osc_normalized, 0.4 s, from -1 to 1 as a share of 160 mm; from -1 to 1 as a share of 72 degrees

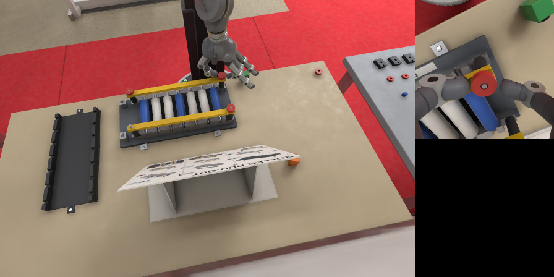R 415 15 945, 4 9 -99, 39 91 10, 33, tips 0 -30 158, 30 120 161, 0 27 160, -30 116 164. Base. Camera 988 -84 1594, -44 2 -90, 11 99 -3

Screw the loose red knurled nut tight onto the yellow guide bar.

[-0.007, 0.006, -0.002, 0.004, -0.001, 0.556, 0.56, 0.000, 0.000, 0.000, 0.000, 0.008, -0.008, 0.000, 0.000, 0.000, 0.000, 0.023, -0.022, 0.000, 0.000, 0.000]
